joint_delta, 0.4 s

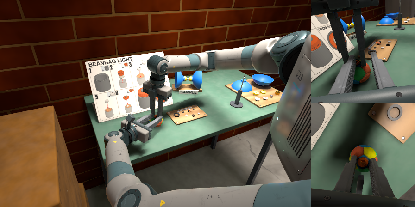R joints 47 56 -52 116 -111 99 -15, 513 -344 50, 1 0 -100, -91 41 0, 29. L joints 58 -1 -87 59 -30 52 -100, 506 -304 69, -41 -90 -15, -91 42 0, 34. Torso joints 793. Base. Camera 376 406 616, 16 -82 -55, -98 -20 2

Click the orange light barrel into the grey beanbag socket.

R492499495494493492496500 L491497507491505507490500 T499 B500500500
